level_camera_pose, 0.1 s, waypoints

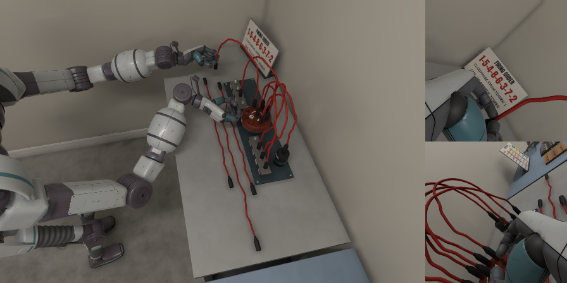R 114 893 729, 91 25 34, 32 11 -94, 8, tips 24 38 133, 26 78 135, 9 54 93. L 21 875 998, 89 23 -40, -38 -12 -92, 0, tips 23 -46 133, 27 -72 136, 9 -56 79. Base. Camera 1835, 0 85 53, 100 0 0
R528723432591525534532511406008t500500500i500500500m500500500 L505719500589523460462488408000t500500500i500500500m500500500 B500500500

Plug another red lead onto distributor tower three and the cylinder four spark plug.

R526725417574525562562512422008i500502500 L510721489595523480482487402000t502491496i502509495m500501500 B500501500
